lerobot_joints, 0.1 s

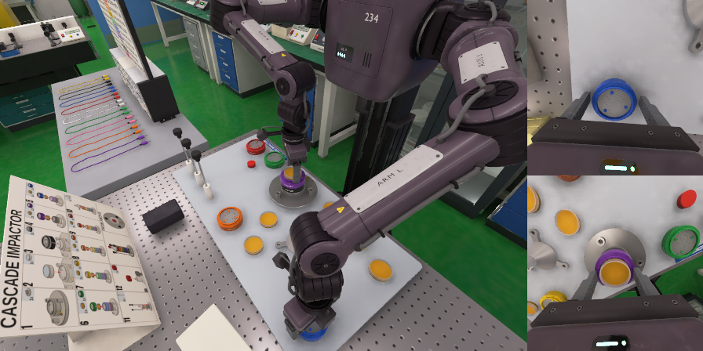R joints 99 7 -112 107 -67 2 34, 363 23 109, 1 0 -100, -43 -90 -1, 66. L joints 89 37 -123 59 -60 16 29, 580 349 31, 0 0 -100, -100 -4 0, 89. Torso joints 762. Base. Camera 728 465 652, -36 -62 -70, -82 56 -7
{"right_j1.pos": 98.9, "right_j2.pos": 7.3, "right_j3.pos": -111.9, "right_j4.pos": 106.8, "right_j5.pos": -67.5, "right_j6.pos": 2.0, "right_j7.pos": 33.9, "right_grip.pos": 60, "left_j1.pos": 89.1, "left_j2.pos": 36.7, "left_j3.pos": -123.1, "left_j4.pos": 59.3, "left_j5.pos": -59.7, "left_j6.pos": 15.7, "left_j7.pos": 29.3, "left_grip.pos": 81, "t1.pos": 762.1, "forward.pos": 0.0, "left.pos": 0.0, "turn_left.pos": 0.0}

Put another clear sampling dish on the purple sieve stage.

{"right_j1.pos": 98.8, "right_j2.pos": 7.3, "right_j3.pos": -111.9, "right_j4.pos": 106.8, "right_j5.pos": -67.4, "right_j6.pos": 1.9, "right_j7.pos": 33.9, "right_grip.pos": 60, "left_j1.pos": 89.0, "left_j2.pos": 37.1, "left_j3.pos": -122.9, "left_j4.pos": 59.7, "left_j5.pos": -59.2, "left_j6.pos": 15.3, "left_j7.pos": 29.3, "left_grip.pos": 45, "t1.pos": 762.0, "forward.pos": 0.0, "left.pos": -0.1, "turn_left.pos": 0.0}
